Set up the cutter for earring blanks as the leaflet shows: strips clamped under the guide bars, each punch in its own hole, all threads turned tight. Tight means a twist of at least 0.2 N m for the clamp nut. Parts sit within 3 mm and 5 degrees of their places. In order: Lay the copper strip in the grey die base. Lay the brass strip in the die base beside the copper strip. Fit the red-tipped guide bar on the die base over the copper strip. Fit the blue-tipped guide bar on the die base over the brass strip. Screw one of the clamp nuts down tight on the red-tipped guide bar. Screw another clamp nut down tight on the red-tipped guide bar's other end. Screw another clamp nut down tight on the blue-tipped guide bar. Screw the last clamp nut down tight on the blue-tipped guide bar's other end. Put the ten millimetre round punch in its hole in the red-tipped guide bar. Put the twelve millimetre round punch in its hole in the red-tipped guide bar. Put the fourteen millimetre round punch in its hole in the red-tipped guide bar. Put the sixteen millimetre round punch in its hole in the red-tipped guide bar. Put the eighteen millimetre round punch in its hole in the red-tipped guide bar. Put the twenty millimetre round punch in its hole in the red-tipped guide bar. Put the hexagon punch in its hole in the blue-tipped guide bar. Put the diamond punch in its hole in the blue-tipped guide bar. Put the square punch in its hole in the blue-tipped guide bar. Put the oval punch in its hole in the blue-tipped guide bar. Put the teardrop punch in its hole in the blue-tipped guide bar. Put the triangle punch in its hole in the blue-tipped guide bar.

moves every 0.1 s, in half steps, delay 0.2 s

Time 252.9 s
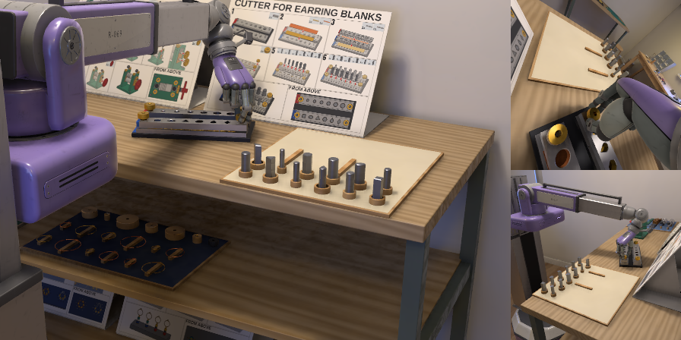C522 R490643695501600500545500410017t514532621i524564623m505564622r492529564l483531557e465589695

Rt503528487i498485495
R499498498500500500500
hold
Rt501519493i498490498m501490496r500500499
R499500496t500505499i499498500m500498499r500500499l501500500
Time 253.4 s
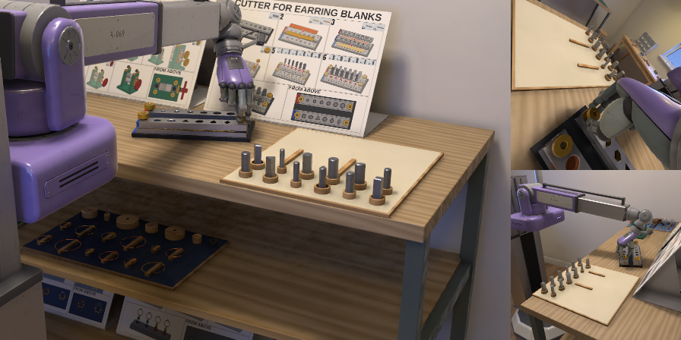C522 R490643695500600500529500404017t514532621i524563623m505564622r492529564l483531557e469589697

R499500496500494500500t500499500i500501500m499500500r499500500l499500500
R499500496500482500500m499500500r499500500l499500500
R499500496500462500500t500500499m500501500r500501500l501500500
R499498496500430500500t500500499i500501500r501500500l501500500
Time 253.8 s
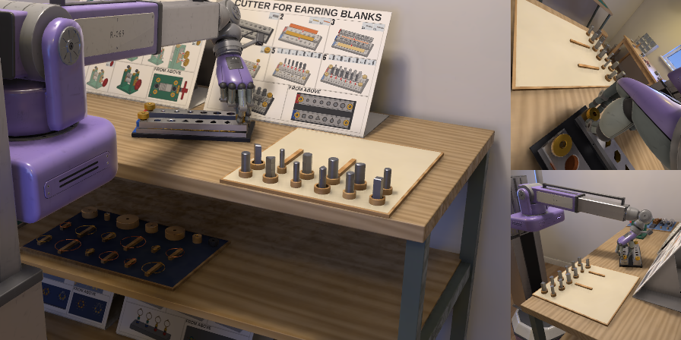C522 R490643695500600500531500405020t515530622i524565623m505565623r492529564l482531556e469589697

R499498498500402500500t500497500i500503500m500504500
R499498496500388500500t500494500i500506500m500505500r500500504l500501504
R499496496502386499500t500495500i500504500m501504500r499501507l500500508
R499496498502386499500t500498500i500501500l500501510
